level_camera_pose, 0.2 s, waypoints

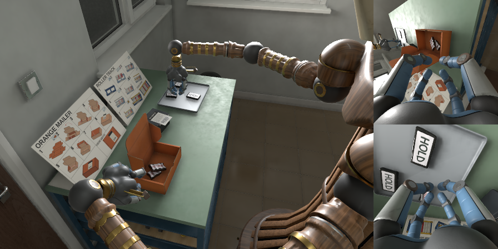R -71 892 1296, 0 100 0, -74 0 -67, 22, tips 0 -21 179, 21 0 179, 0 21 179, -21 0 179. L -208 759 545, 20 71 68, 53 50 -68, 34, tips 0 27 178, 26 0 178, 0 -27 179, -27 0 179. Base. Camera 1783, -1 67 74, 100 2 0
R482723574500600500426500433022t500500500i500500500m500500500r500500500 L448690386520571568553550432034t500500500i500500500m500500500r500500500 B500500500

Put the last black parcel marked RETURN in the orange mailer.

R481723575500600500424500435060t500478500i522500500m500522500r478500500 L448690386520571567553550431034
